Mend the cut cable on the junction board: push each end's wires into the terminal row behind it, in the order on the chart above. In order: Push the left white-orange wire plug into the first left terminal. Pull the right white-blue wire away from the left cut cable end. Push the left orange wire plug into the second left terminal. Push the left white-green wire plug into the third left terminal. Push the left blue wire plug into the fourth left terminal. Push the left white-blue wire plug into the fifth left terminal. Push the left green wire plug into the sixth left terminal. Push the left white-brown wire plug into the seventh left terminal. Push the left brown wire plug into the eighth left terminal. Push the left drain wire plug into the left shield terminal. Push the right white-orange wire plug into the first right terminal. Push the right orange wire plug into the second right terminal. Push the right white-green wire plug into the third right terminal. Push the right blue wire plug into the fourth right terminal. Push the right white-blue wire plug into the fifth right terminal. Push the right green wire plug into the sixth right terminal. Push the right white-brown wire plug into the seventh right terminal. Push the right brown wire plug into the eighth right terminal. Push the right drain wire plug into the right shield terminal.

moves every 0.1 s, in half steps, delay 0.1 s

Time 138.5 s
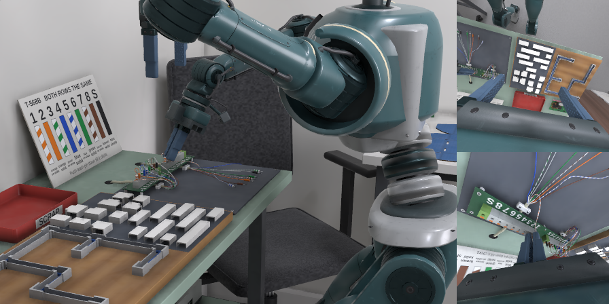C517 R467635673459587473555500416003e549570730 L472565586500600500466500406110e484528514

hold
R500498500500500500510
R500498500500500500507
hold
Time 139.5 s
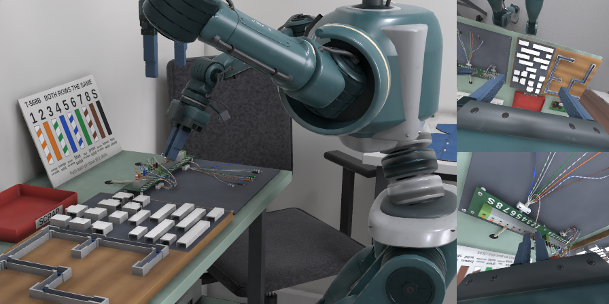C517 R467634673461588474554500416010e548569730 L472565586500600500466500406110e484528514

R519476502512520474500
R525482497511520472500
R526490494510520471500
R529494490509520469500
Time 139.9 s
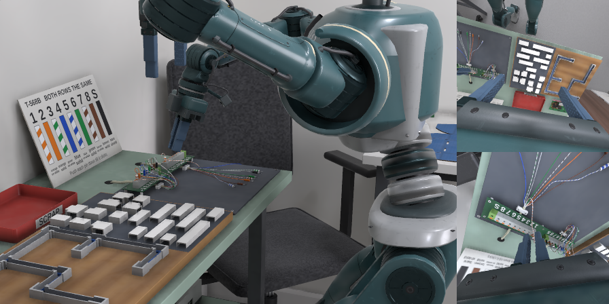C517 R471630673474595486543498410010e543564727 L472565586500600500466500406110e484528514

R530496489509520469500
R530494489509520469500
R529494490509520469500
R528496489509520469500
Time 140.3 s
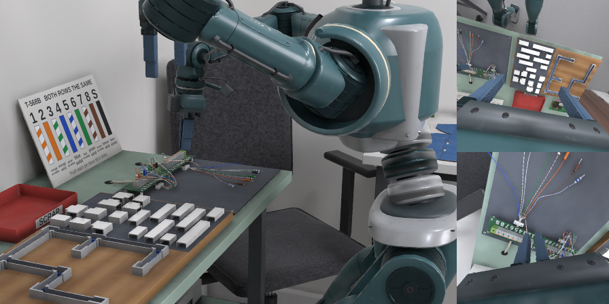C517 R477628671494600495529497404010e536561723 L472565586500600500466500406110e484528514

R528496489509520469500
R528498489507520470500
R527500491506520471500
R529506490501520470500
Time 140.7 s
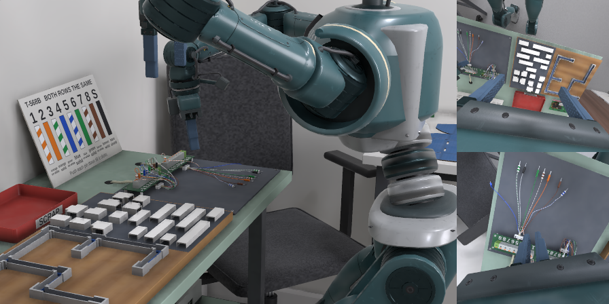C517 R483627669516599501514499401010e529560717 L472565586500600500466500406110e484528514

R529510490498520470500e483506484
R527514491498520468500
R526514489498520468500
R528514489496520469500
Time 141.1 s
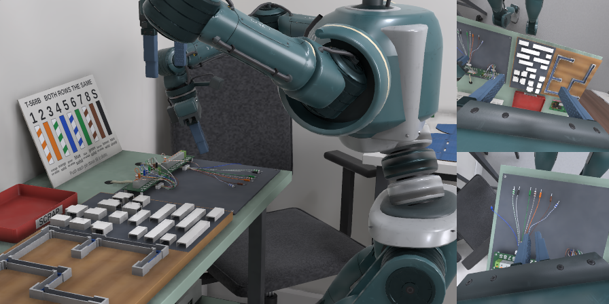C517 R489629667537593498499498400010e526561714 L472565586500600500466500406110e484528514

R529514490496520469500
R527514491496520469500
R527516491498520468500
R526516489496520469500
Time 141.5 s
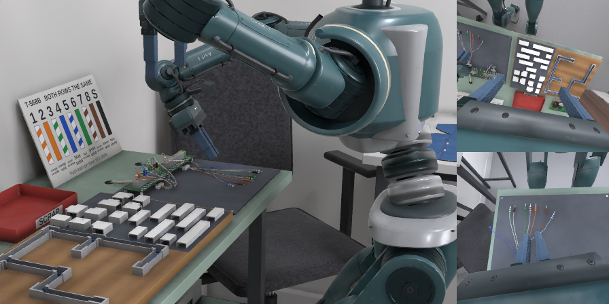C517 R495632665557582489484497401010e524567712 L472565586500600500466500406110e484528514

R527516491494520470500
R525516492492520470500
R525516492492520470500
R519516493492516475500
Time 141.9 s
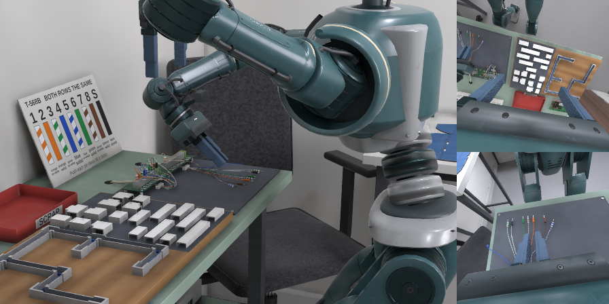C517 R500635663571567477469499405010e523573710 L472565586500600500466500406110e484528514

R515512495494512483500
R507506496496508491500
R504504500497504495500
hold
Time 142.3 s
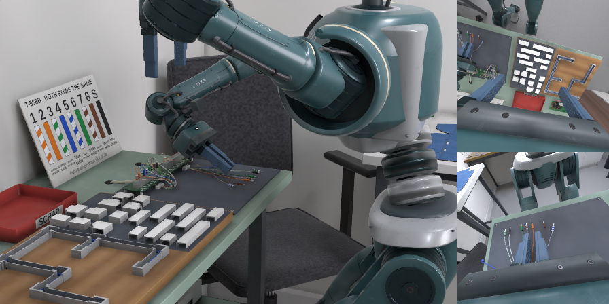C517 R503638662576555467460500408010e524579710 L472565586500600500466500406110e484528514

R502500499
hold
hold
R511502495505500496500
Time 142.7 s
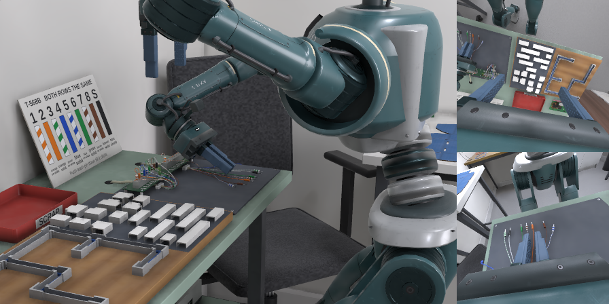C517 R504638662577554466460500408010e524579710 L472565586500600500466500406110e484528514

R523504489506500490500
R534506483509500487500
R536506482509500487500e499502498
R531510485508500489500
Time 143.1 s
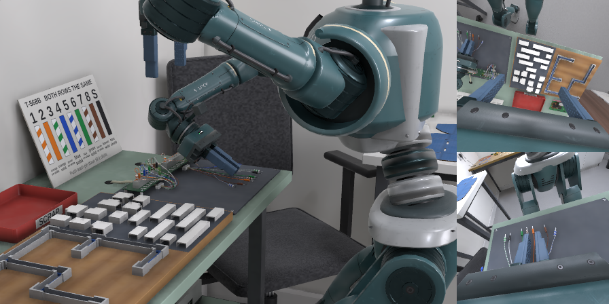C517 R508638660580551468460506408010e525580710 L472565586500600500466500406110e484528514

R520512490505500493500
R511512495
R504508498
R502504499
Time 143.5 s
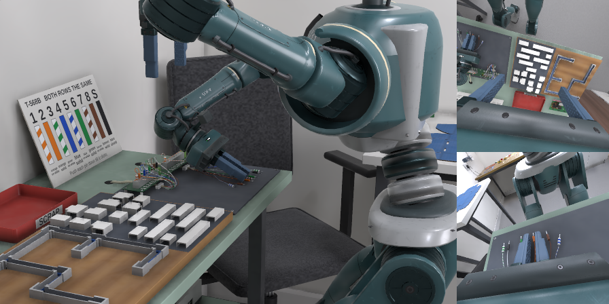C517 R513640658583548471461512409010e524581709 L472565586500600500466500406110e484528514

hold
hold
hold
R500502500500500500489
hold
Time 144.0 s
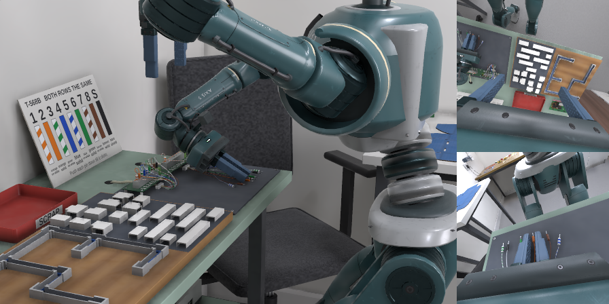C517 R513641658583548471461512409010e524581709 L472565586500600500466500406110e484528514

hold
hold
R498498501501496506500
R495492504502492513500
